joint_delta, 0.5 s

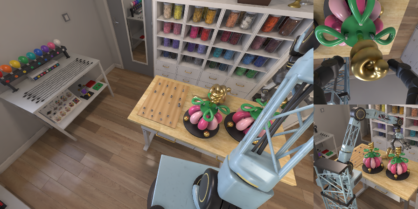R joints 10 25 -21 95 -9 72 72, 574 -340 335, -31 -16 -94, -12 -97 21, 88, tips 0 -57 176, 30 125 157, 0 54 178, -30 123 158. Torso joints 634. Base. Camera 13 220 848, 59 14 -79, 22 -97 0

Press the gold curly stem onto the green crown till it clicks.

R497481496474496544492499t500500500i500500500m500500500r500503497 B500500500
